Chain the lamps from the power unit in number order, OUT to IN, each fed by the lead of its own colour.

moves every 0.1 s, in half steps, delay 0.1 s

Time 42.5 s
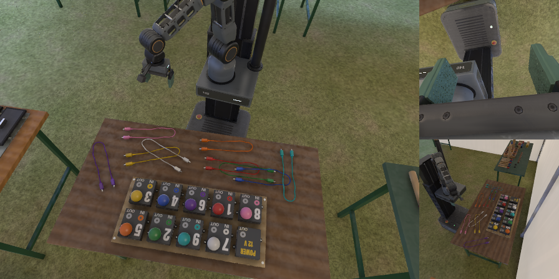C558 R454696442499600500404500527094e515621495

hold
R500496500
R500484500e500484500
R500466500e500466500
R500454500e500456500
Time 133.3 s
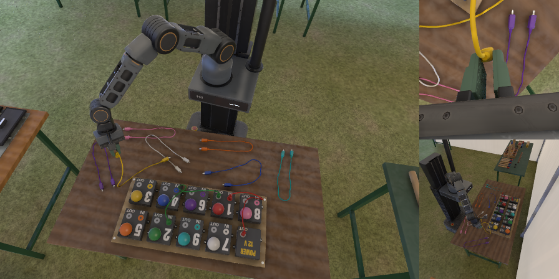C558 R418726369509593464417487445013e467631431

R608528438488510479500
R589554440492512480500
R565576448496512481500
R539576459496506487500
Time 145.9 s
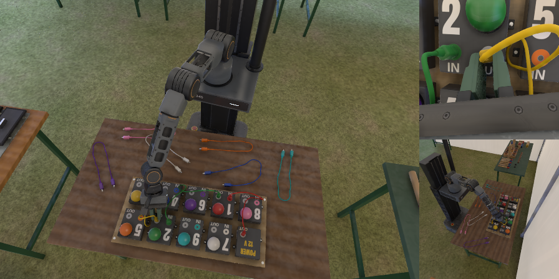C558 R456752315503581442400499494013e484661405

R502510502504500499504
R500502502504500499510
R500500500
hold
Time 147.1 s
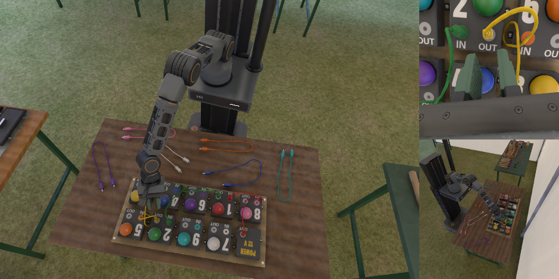C558 R455733325503587451401495485023e485638412

R535400562530472524500
R560420567534468525500
R576446566535466527500
R583464565537466528500
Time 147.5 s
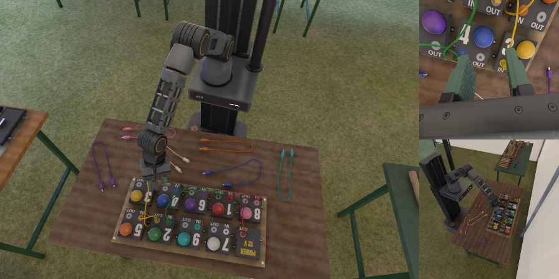C558 R464714338495595470409484462050e496621421

R584478562537464530500
R582486559535464531500
R577494554534466533500
R573504551532466535500
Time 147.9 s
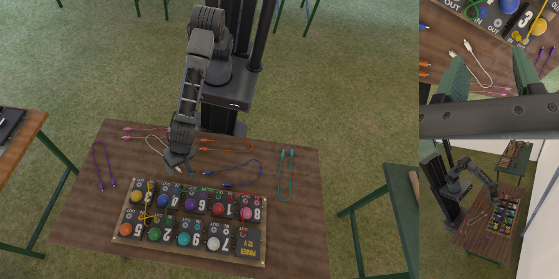C558 R481710351478597492426478436056e508614425

R569518544530464535500
R563530541530464535500
R556540534527464536500
R549548528525466536500
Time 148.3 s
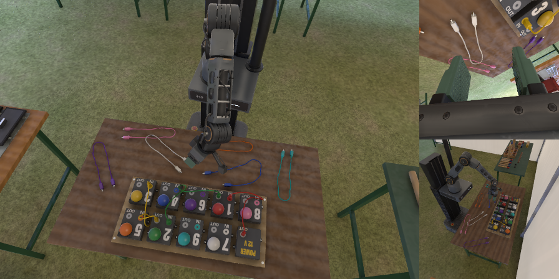C558 R495714360454589503451478415056e519616423

R544554525525466536500
R540558522523464537500
R537560518521462537500
R535562517519462536500
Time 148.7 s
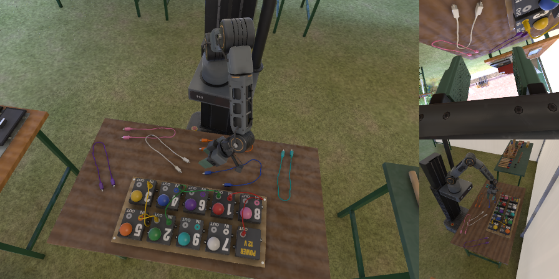C558 R505726365431572503481485403056e530625415

R535562517515460536500
R535560517514460533500
R533556517511470525500
R525550515509482514500
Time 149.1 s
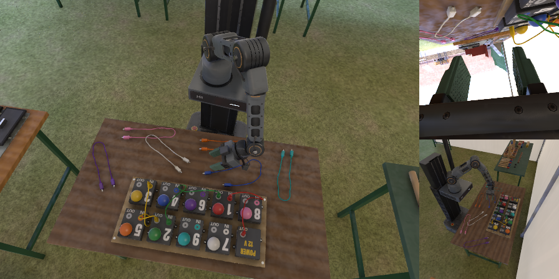C558 R512739369416553488512496401056e542638410

R515530509505492505500
hold
hold
hold
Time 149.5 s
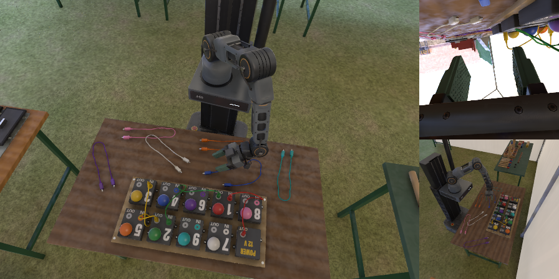C558 R515744371415550485517500401056e545642410

R487520495500500500471
R473542491500502500500
R465554489
R469552490500504500500
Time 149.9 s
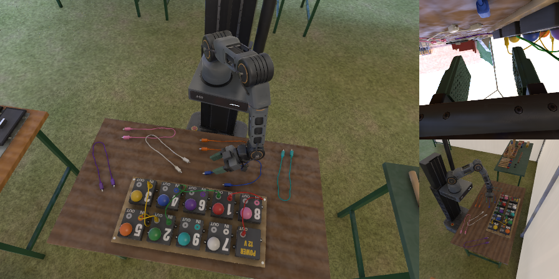C558 R511751369414550486516500401047e543648406

R479548494
R487542495
R494532499
R498520502
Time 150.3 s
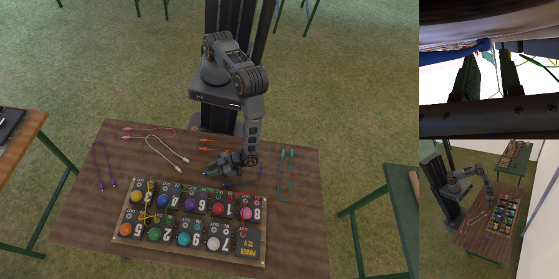C558 R507760368414550487515500401027e541656403

R500510502
hold
hold
R500500500500500498473
hold
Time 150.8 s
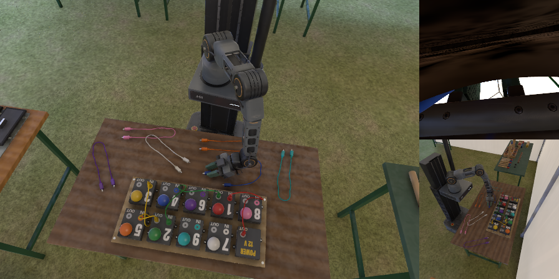C558 R507761368415550487515500401027e541657403

hold
hold
hold
hold
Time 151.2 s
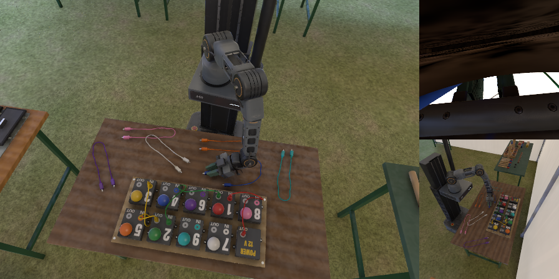C558 R507761368415551487515500401014e541657403

hold
hold
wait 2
R500474500
R500444500498502498500
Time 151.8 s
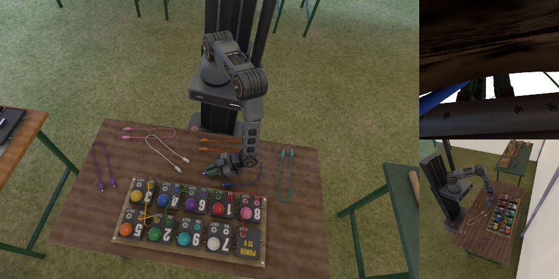C558 R507760368415550487515500401013e541655403

R498410502505514487500
R495390503513528476500
R493384503517534465500
R493388505515532458500
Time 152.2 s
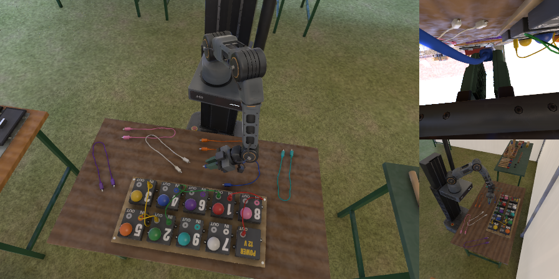C558 R506738369423564504499505400013e534634410

R491390506509528453500
R489394504504526450500
R480402500498524449500
R465414491494522450500
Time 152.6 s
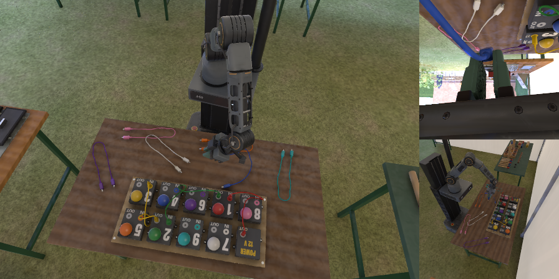C558 R504716369453586518484511402013e522616423

R443442478489524451500
R425472467489524451500
R414504460487522451500
R411530458485520450500
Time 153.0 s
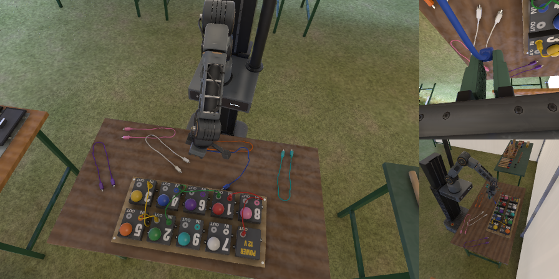C558 R489709364489598516472512405013e508614426

R411548456481518451500
R414558452477516453500
R420570451470512455500
R430582451465510458500
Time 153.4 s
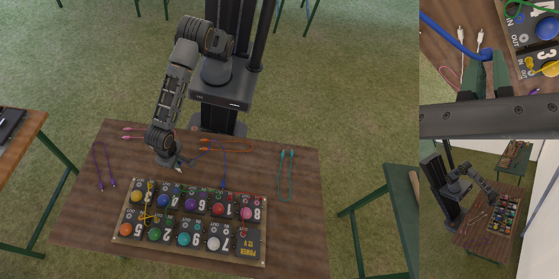C558 R471720354525597499465508407013e490627418

R462598458467506463500
R495606466472500468500
R517594477486496479500
R523570486498496491500
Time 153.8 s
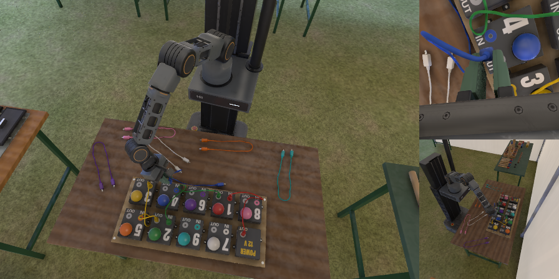C558 R466741346547586481464499407013e479646412

R519538496
hold
hold
hold
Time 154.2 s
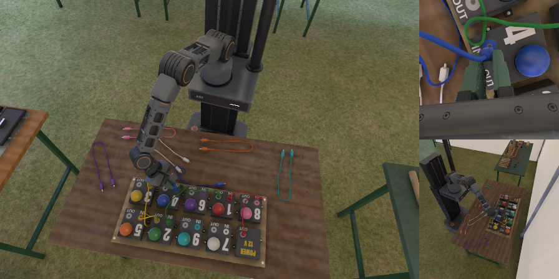C558 R469746346547586482465500406013e479649411

hold
hold
hold
R500500498
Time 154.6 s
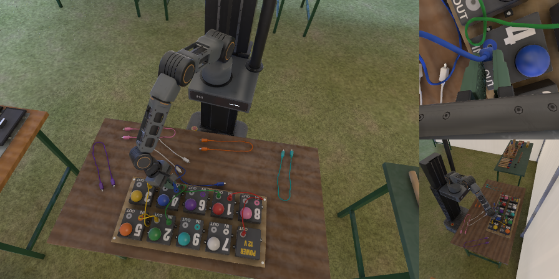C558 R469746346547586482465500406013e479649411

hold
R502502500
R506512499
R511522496
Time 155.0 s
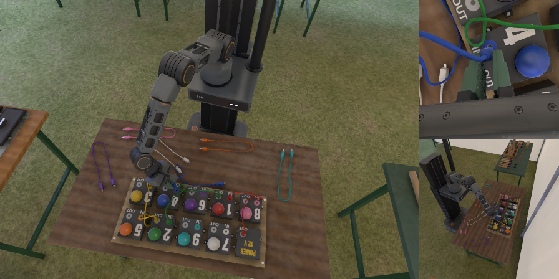C558 R469747345547586482465500406013e479650410

R509524496
R502518498
R500516502
R501518504
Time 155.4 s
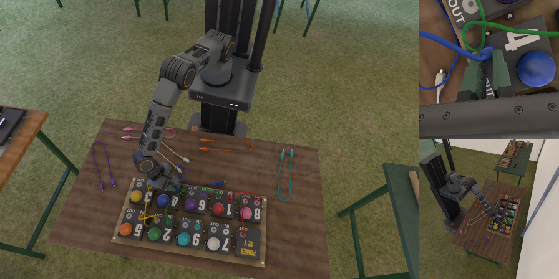C558 R470750345548586482465500406013e479652409

R501526504
R504528503
R504526503
R504520503
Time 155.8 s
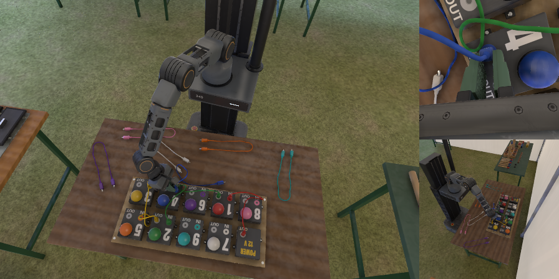C558 R470752345548586481465499406013e479654409

hold
hold
R502510502504500501504
R500502500504500501510
R500500500
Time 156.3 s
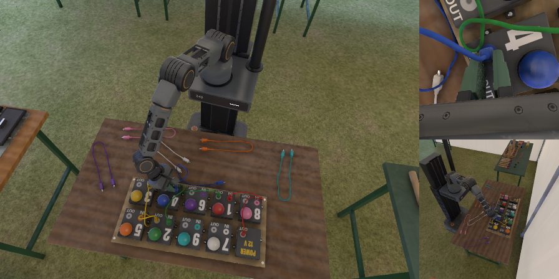C558 R470752345548586482465500406013e479654409

hold
hold
hold
hold
R498496502
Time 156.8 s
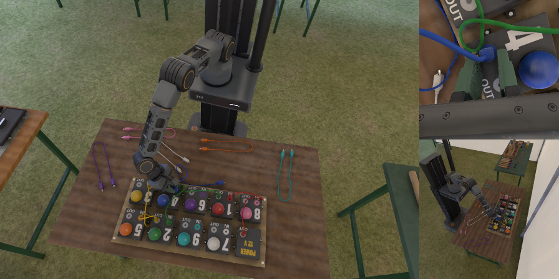C558 R470752345548586483465501406023e479654409

R489478504498502502500
R478456508498506502500
R473438513505522503500
R474432517516538503533
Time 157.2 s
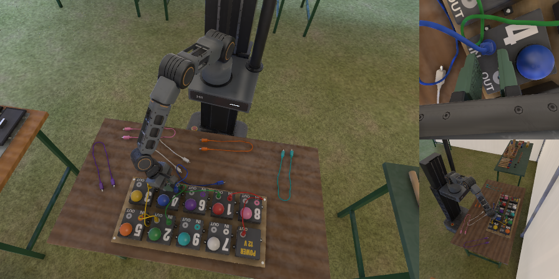C558 R467746346546586480461500408023e478647412

R476432518518546504500
R478436516518548502500
R485434515518548502500
R491430516518550502500
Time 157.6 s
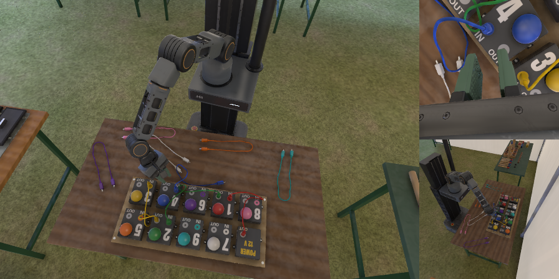C558 R462732350537590477433509427030e481633418

R505428515516550501500
R524428515516550501500
R548430516516550501500
R568436518516550499500
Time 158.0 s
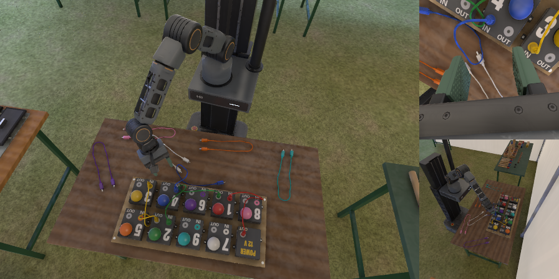C558 R465716353527593476411515458056e489619426

R586450517519550498500
R596462517519550498500
R605474517517550497500
R611484518517550497500
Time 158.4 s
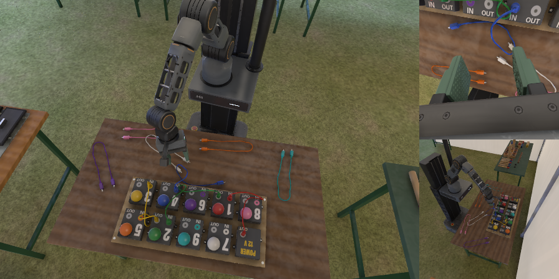C558 R484706357520596479402519495056e501610433

R615496517517552497500
R615506517515552497500
R607524515515552497500
R597544513517550497500
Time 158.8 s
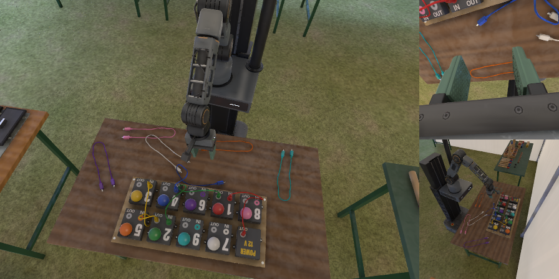C558 R508706361514598483408519533056e512607436

R580560508518550500500
R564570505516552501500
R550576504514552503500
R540578502514552503500
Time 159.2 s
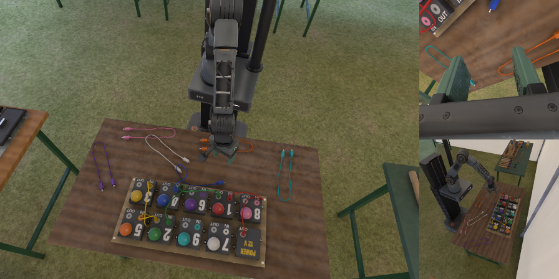C558 R524719362509599491427513567056e519612427

R533578498511552504500
R529580498509552504500
R529582498507552505500
R527580497505550505500
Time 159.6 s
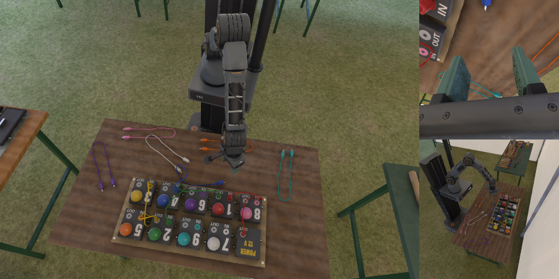C558 R532736362503600497457504590056e525623416

R523570498503534505500
R516554501504516503500
R510530502
hold
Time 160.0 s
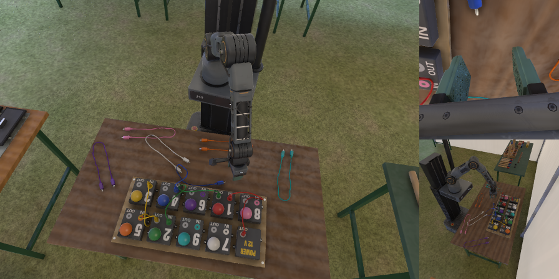C558 R536750362500600500476500597056e528631410

hold
hold
hold
hold
R477514491501502496471
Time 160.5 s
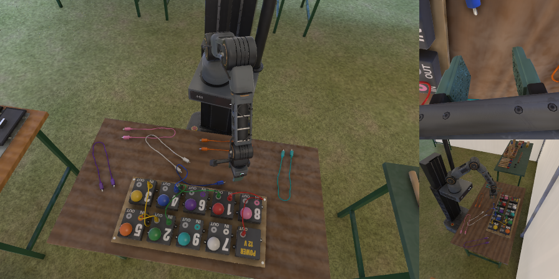C558 R536750362500600500476500597056e528631410

R456528483504504493500
R445536479504504493500
R451536482502502492500
R473538491
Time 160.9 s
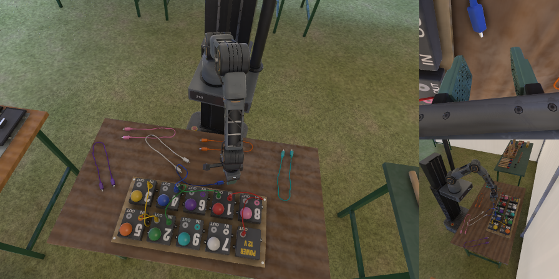C558 R528756358505600502478499598043e521638406

R495540497
R504532501
R504520501
R500510500500502500500
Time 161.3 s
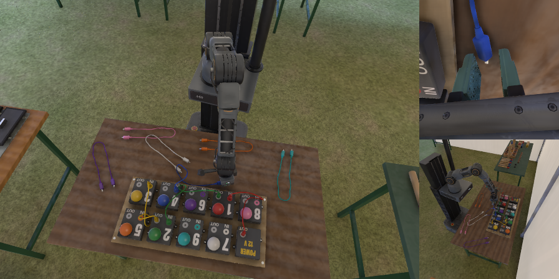C558 R526763358506600502478500598027e521643403

hold
R500500500
hold
R500496500500500500529
R500478500498500500500
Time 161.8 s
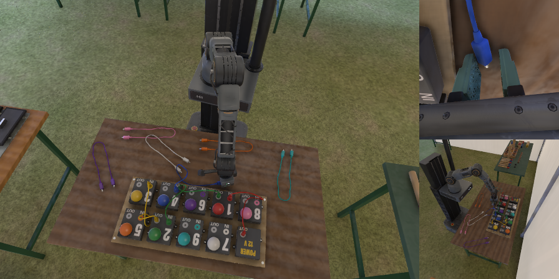C558 R526764358506600502479500598027e521643403

R502454500496500499500
R518430504498504500500
R535422507500506500500
R547446509502500500500
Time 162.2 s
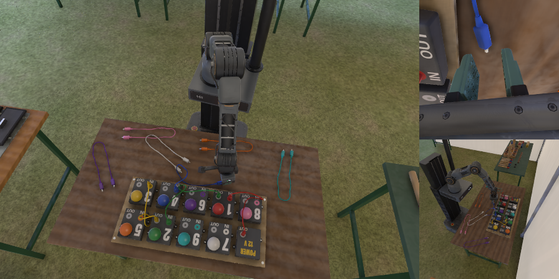C558 R528753358506600500481501598041e523633409

R547478511504494501500
R531498508
hold
hold
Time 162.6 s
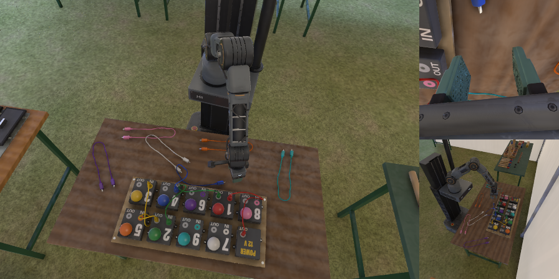C558 R536748360506600502479500598056e526631410

R498500500
R496502499500500498471
R480514496501500494500
R461530490502500490500
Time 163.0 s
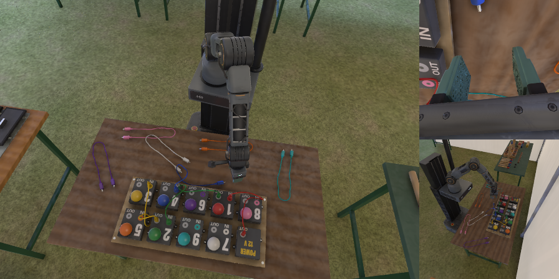C558 R536749360507600502479500598056e525632409

R451538488503500486500
R455540491503500486500
R476540495
R496540499
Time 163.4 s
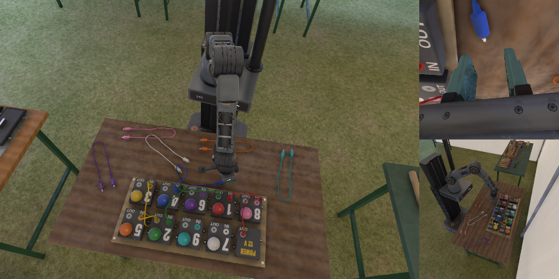C558 R526757358516599504479500598028e518639405

R504532501
R502520500
R500510500
hold
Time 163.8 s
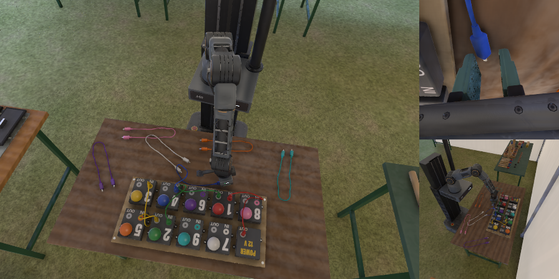C558 R527763358516599504479500598027e518643403

hold
hold
R500478500498500500529
R502454500496500499500
